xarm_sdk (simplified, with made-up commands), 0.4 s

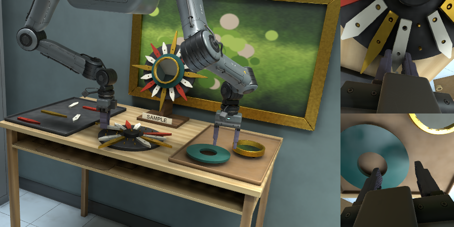R 136 -440 877, 0 0 -100, 21 -98 0, 65. L 102 84 847, 0 0 -100, -96 -27 0, 23. Base. Camera -1137 -743 1358, 88 38 -28, 41 -91 9
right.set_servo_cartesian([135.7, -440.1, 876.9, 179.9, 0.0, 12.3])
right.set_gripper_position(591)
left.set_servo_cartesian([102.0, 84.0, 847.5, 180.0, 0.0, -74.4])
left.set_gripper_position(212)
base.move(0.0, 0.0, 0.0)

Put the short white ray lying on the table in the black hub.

right.set_servo_cartesian([135.4, -440.1, 876.8, 180.0, 0.0, 12.3])
left.set_servo_cartesian([101.1, 84.0, 843.4, 179.9, -0.1, -73.9])
left.set_gripper_position(123)
base.move(0.0, -0.1, 0.0)
